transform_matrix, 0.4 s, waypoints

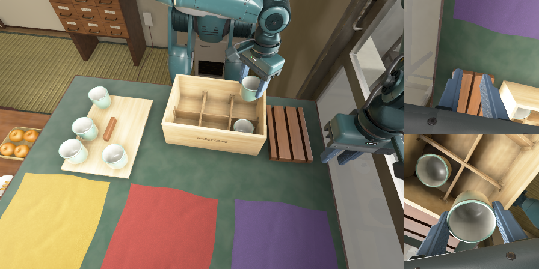R 374 150 889, 1 -1 -100, -73 -69 0, 58. L 593 324 923, 0 0 -100, 0 -100 0, 26. Base. Camera 828 57 1342, -52 -5 -85, -12 99 2
right matrix: 0.688 -0.726 0.010 0.374 -0.726 -0.688 -0.011 0.150 0.015 0.000 -1.000 0.889; gripper: 0.058
left matrix: 1.000 -0.003 0.004 0.593 -0.003 -1.000 -0.001 0.324 0.004 0.001 -1.000 0.923; gripper: 0.026
base: 0.000 0.000 0.000

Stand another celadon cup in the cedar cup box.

right matrix: 0.689 -0.725 -0.001 0.374 -0.725 -0.689 -0.006 0.150 0.003 0.004 -1.000 0.843; gripper: 0.048
left matrix: 1.000 -0.003 0.004 0.593 -0.003 -1.000 -0.001 0.323 0.004 0.001 -1.000 0.923
base: 0.000 -0.001 0.000
